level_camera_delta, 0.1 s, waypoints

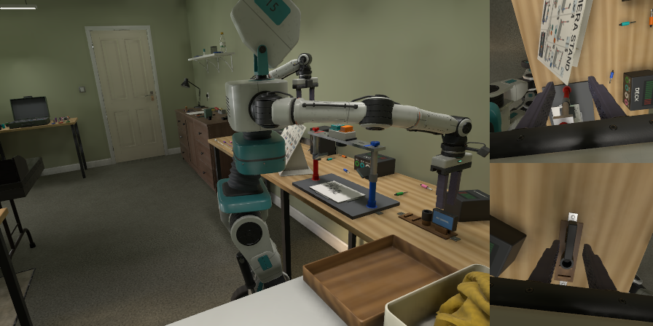R 639 476 952, -1 100 0, -92 0 -40, 44. L 308 240 1665, 0 100 0, 92 -1 40, 63. Base. Camera 576, -2 29 96, 100 7 0

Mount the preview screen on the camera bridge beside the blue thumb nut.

R502528499500501499500 L500500500499500500500 B500500500
